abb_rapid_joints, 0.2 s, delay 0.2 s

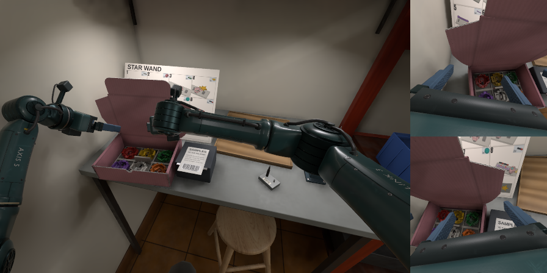R joints 77 8 -81 84 30 -80 -106, 609 39 982, 75 4 -66, 5 -100 -1, 109. L joints 43 25 -7 81 -131 77 -24, 658 275 981, 66 -38 -65, -51 -86 0, 109. Torso joints 387. Base. Head -6 38. Camera 115 -9 1328, 78 -8 -62, -11 -99 0
T_ROB_R: MoveAbsJ [76.8,7.8,-80.9,83.7,29.7,-79.8,-106.3], vmax, fine, tool0;
T_ROB_R: g_MoveTo 109.4;
T_ROB_L: MoveAbsJ [43.3,25.1,-6.8,81.0,-131.4,76.9,-24.1], vmax, fine, tool0;
T_ROB_L: g_MoveTo 108.7;
Set_torso [387.0];
Set_base [0.0,0.0,0.0];
Set_head [-6.1,38.0];

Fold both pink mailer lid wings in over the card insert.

T_ROB_R: MoveAbsJ [77.0,7.2,-80.9,81.9,29.8,-78.2,-107.5], vmax, fine, tool0;
T_ROB_L: MoveAbsJ [46.2,24.7,-7.5,75.8,-130.6,75.6,-27.0], vmax, fine, tool0;
